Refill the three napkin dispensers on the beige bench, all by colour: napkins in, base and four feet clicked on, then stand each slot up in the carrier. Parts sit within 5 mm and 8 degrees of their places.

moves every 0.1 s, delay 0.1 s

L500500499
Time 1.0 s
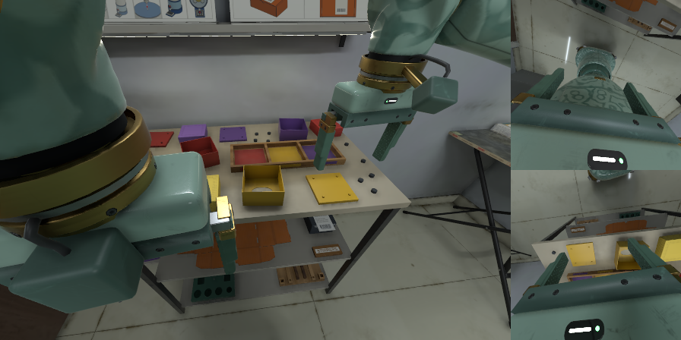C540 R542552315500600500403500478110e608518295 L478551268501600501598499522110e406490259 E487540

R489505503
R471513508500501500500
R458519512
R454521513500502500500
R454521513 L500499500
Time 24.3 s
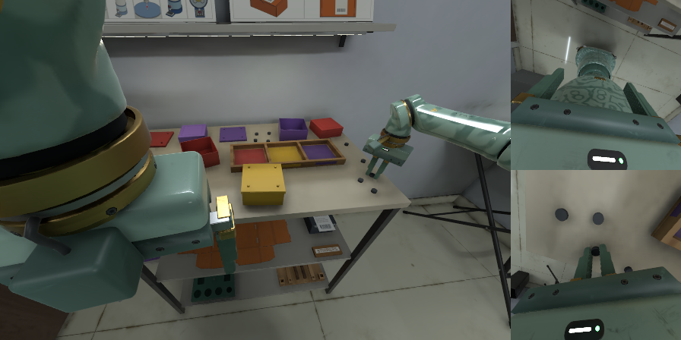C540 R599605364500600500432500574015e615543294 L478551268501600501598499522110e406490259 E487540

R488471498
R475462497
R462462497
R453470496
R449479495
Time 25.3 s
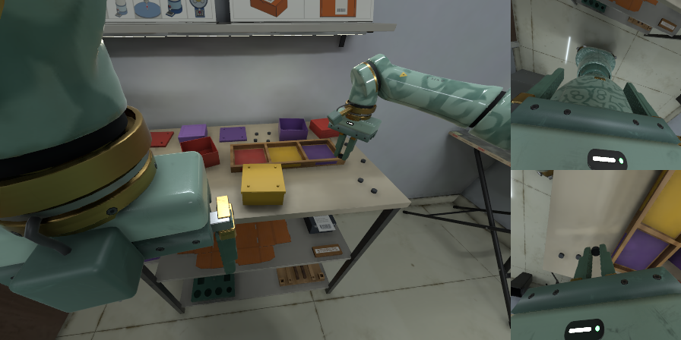C540 R562584362500600500432500574015e604534303 L478551268501600501598499522110e406490259 E487540

R444500495
R444501495
R444502495
R445504495
R449507496e462509513
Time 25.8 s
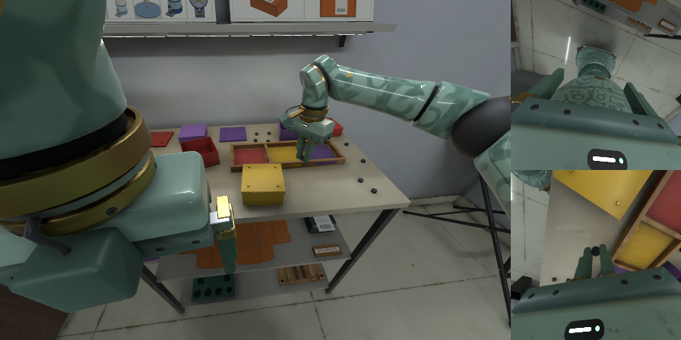C540 R532584359500600500432500573015e587533312 L478551268501600501598499522110e406490259 E487540

R457508496
R474506497
R491502499500500500500
hold
hold
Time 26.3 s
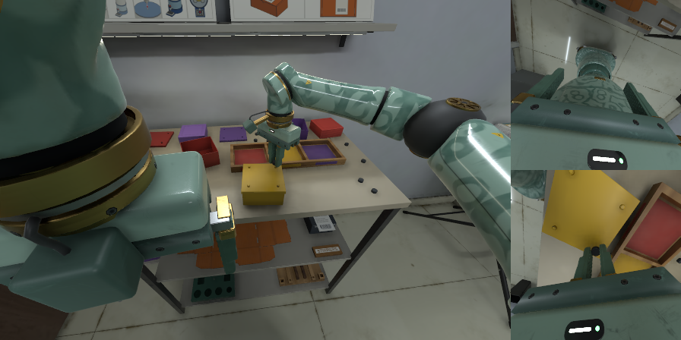C540 R515587358500600500432500573015e573536316 L478551268501600501598499522110e407490259 E487540

R500499499
hold
R501501500
R501505501
R501508502500504500500
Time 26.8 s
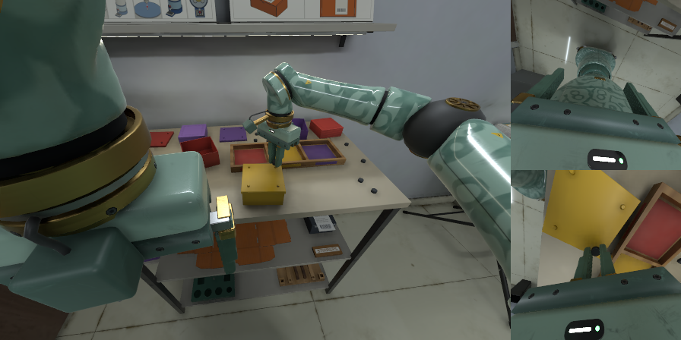C540 R515587358500600500432500573015e573536316 L478551268501600501598499522110e406490259 E487540

R501506501500510500500
R500503500500515500500
R500502499500517500500
R500503499500517500500
R500505500500517500500
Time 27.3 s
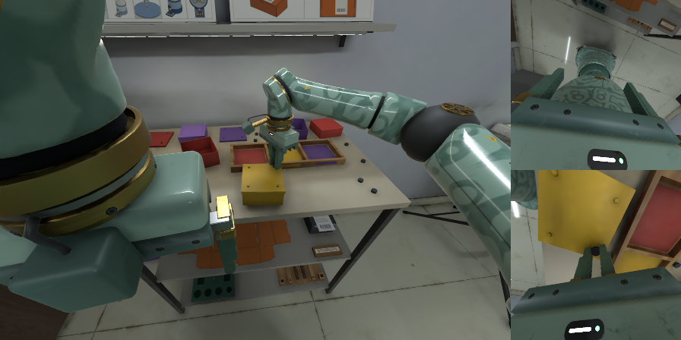C540 R515590359500600500447500585015e573538316 L478551268501600501598499522110e406490259 E487540

R500506500500513500500
R500507500
R499509500
R500507500
R500508500500500500500
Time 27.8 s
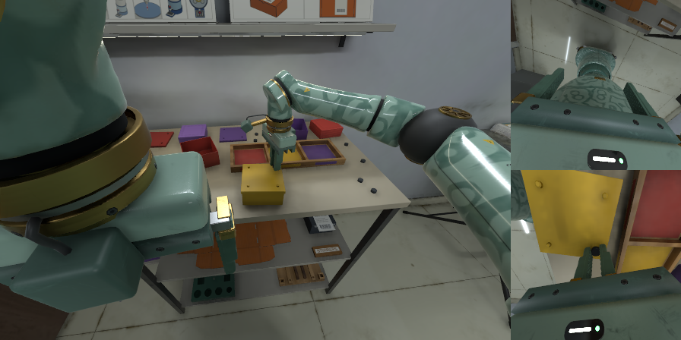C540 R515591359500600500463500593015e573540317 L478551268501600501598499522110e406490259 E487540

hold
hold
R500509500
R500511500
hold
L500500501
hold
hold
R500512500
R500514500
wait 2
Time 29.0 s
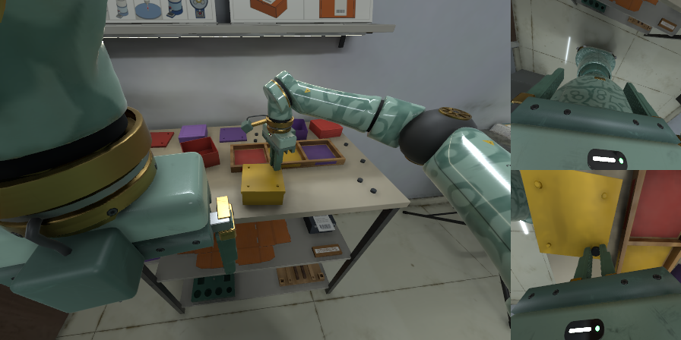C540 R515591359500600501463499593015e573540317 L478551268501600501598499522110e406491260 E487540

hold
R500514500
R499515500
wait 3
R500510500
R500505500
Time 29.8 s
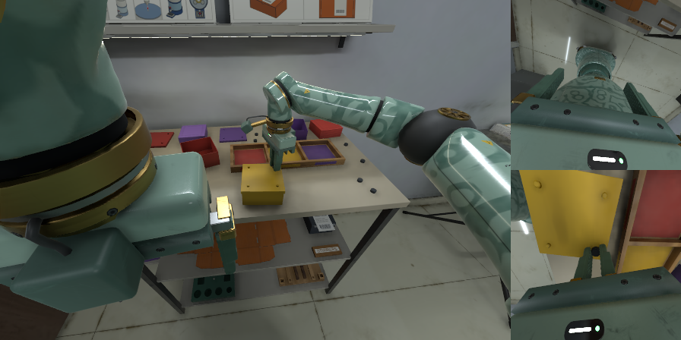C540 R515591359500600501463499593015e573540317 L478551268501600501598499522110e406491260 E487540

R499504500
R499504500500500500519
hold
R500504499
hold
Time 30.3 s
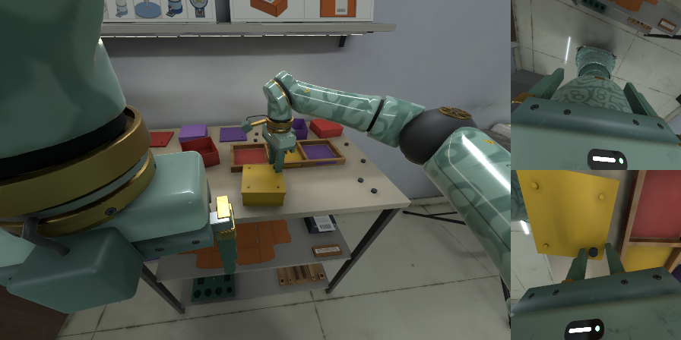C540 R515591359500600500463500593034e573540316 L478550268501600501598499522110e406490259 E487540

R500502499
R500491499
R504480499500499500528
R522481499
R542492499
R553499500
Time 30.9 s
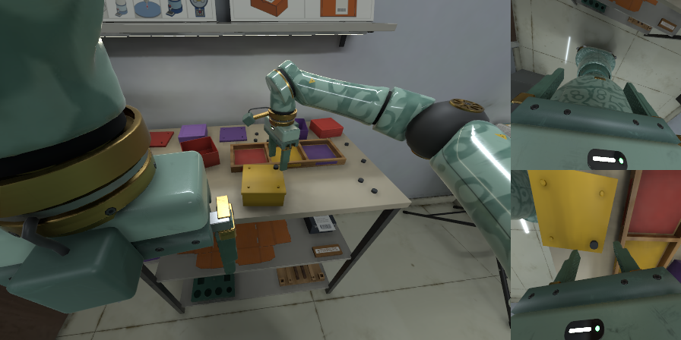C540 R518586358500600500463500593062e576536315 L478550268501600501598499522110e407490259 E487540

R555500501
R554500500
R554500499
R554500499499499500500e533504482
R554502500
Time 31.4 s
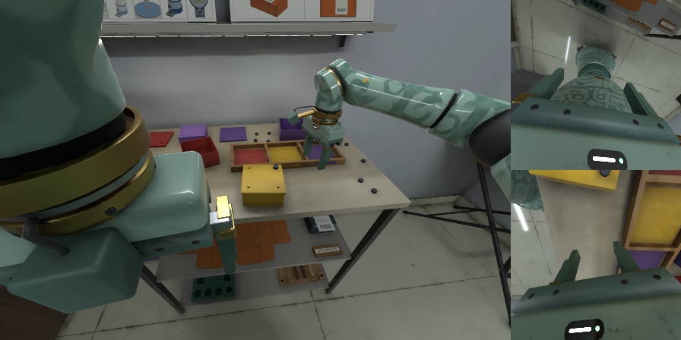C540 R546585359500600501463499593062e597536307 L478550268501600501598499522110e406490259 E487540

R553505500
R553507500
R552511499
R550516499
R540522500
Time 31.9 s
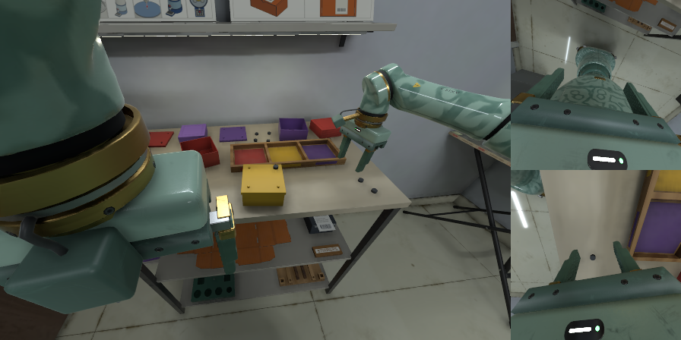C540 R574588358500600500462500592062e612538297 L478550268501600501598499522110e406490259 E487540

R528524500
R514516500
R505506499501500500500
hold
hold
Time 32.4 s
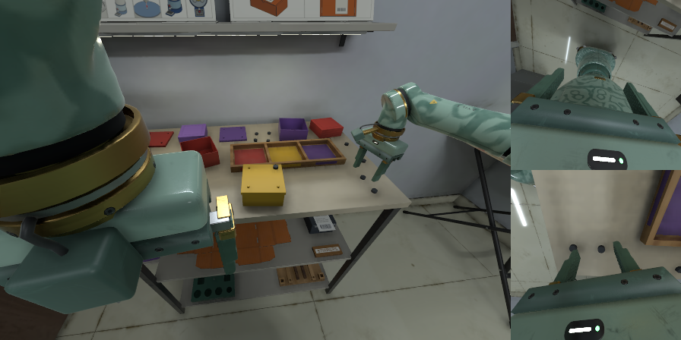C540 R587597358500600500462500592062e617541293 L478550268501600501598499522110e406490258 E487540

hold
R511492513
R521487525
R524496527
R519508522
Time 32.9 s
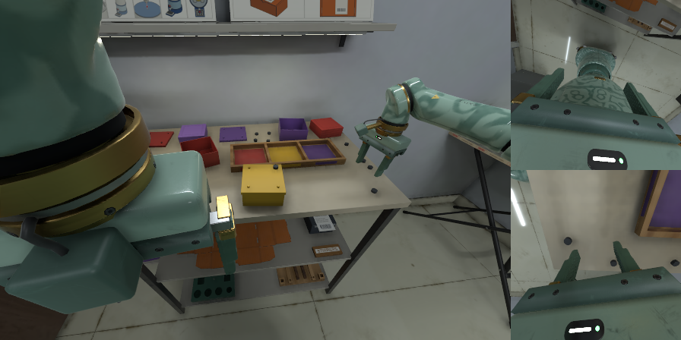C540 R591594363500600500462500592062e614540295 L478550268501600501598499522110e406490259 E487540

R512510513
hold
hold
hold
R506505505500500500466
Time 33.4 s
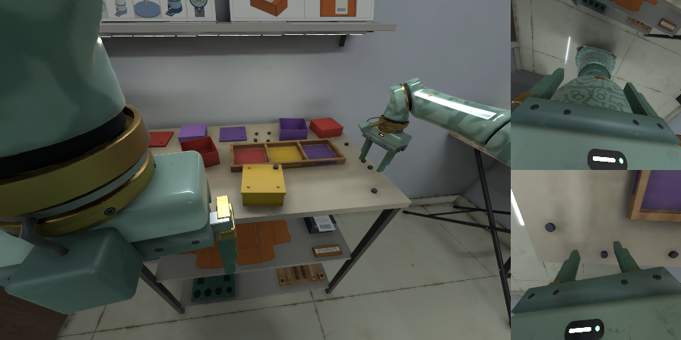C540 R596597369500600500462500592062e610541299 L478550268501600501598499522110e406490259 E487540

R512511511
R514514514
R513513513
R508512508
R503511502
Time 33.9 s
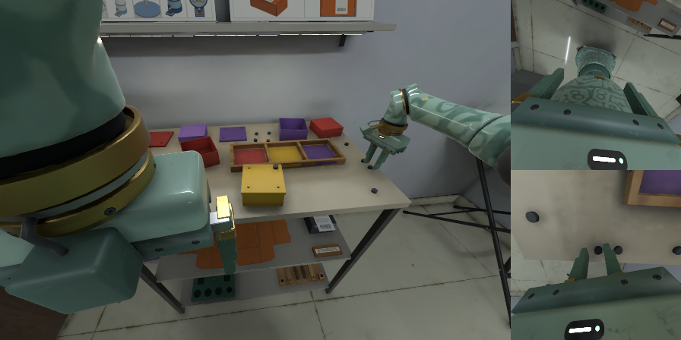C540 R602602374500600499462500592028e605543302 L478550268501600501598499522110e406490258 E487540

R501508500
R501505500
hold
hold
R500499499
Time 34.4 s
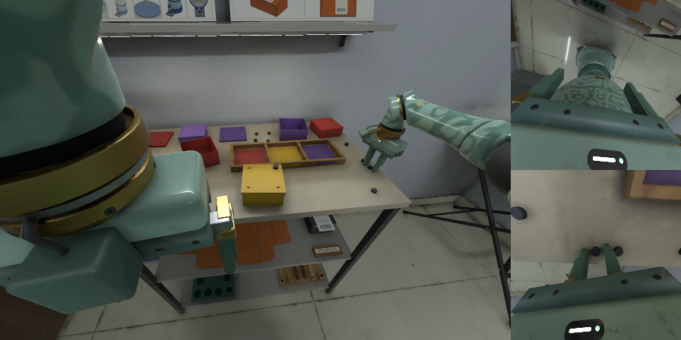C540 R603606375500600500462500592028e604545303 L478550268501600501598499522110e406490259 E487540

R500498499500500500479
hold
hold
R500499500
hold
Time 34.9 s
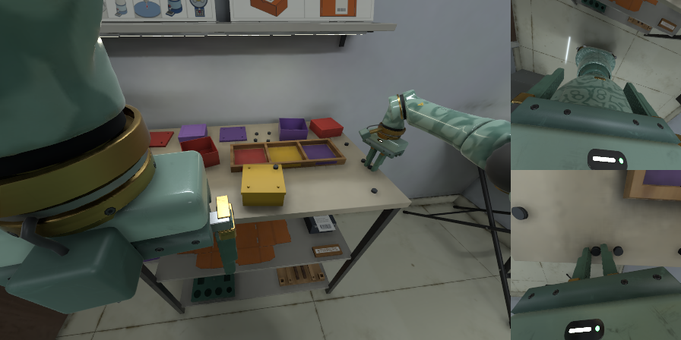C540 R602606375500600500461500592015e604545303 L478550268501600501598499522110e406490259 E487540

hold
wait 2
R500492499
R498484498
R489471494
R477462490
